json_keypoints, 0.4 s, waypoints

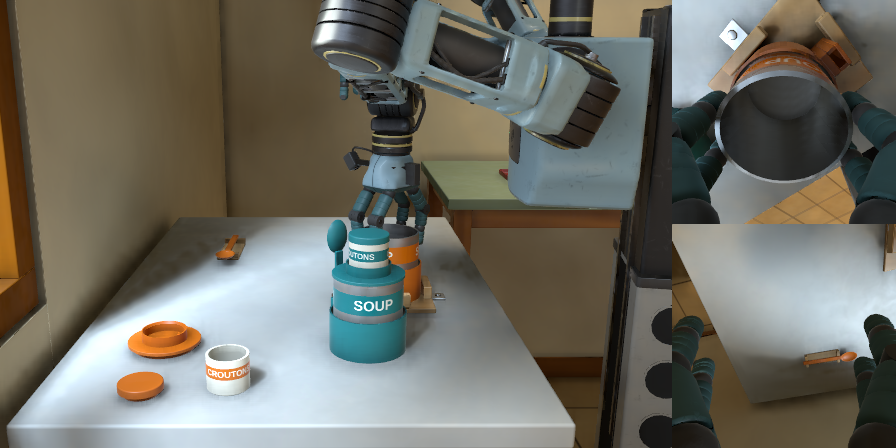R 397 -211 297, 0 0 -100, 0 100 0, 112, tips 19 -66 131, 19 66 131, -19 66 131, -19 -66 131. L 299 82 94, 0 0 -100, -54 -84 0, 77, tips 19 47 131, 19 -47 131, -19 -46 131, -19 46 131. Base. Camera 163 1139 396, 20 -95 -25, -98 -20 0
{"right": {"points": [397.2, -210.9, 416.7, 397.0, -276.7, 296.7, 397.1, -145.0, 296.7], "thumb": [18.6, -65.9, 131.2], "index": [18.6, 65.7, 131.2], "middle": [-18.6, 65.7, 131.2], "ring": [-18.6, -65.7, 131.2]}, "left": {"points": [298.5, 81.7, 214.3, 272.9, 40.7, 94.2, 325.1, 122.6, 94.4], "thumb": [18.9, 46.5, 130.7], "index": [18.6, -46.7, 130.9], "middle": [-18.6, -46.0, 131.0], "ring": [-18.6, 46.2, 131.1]}, "base": [0.0, 0.0, 0.000]}

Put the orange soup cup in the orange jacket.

{"right": {"points": [397.2, -210.9, 416.6, 397.1, -276.7, 296.6, 397.3, -145.0, 296.6]}, "left": {"points": [298.4, 82.2, 211.8, 273.0, 41.6, 91.8, 324.5, 122.5, 91.9], "thumb": [18.9, 47.6, 131.2], "index": [18.6, -48.3, 130.9], "middle": [-18.6, -47.1, 131.5], "ring": [-18.6, 46.7, 131.1]}, "base": [-0.3, 0.0, 0.000]}
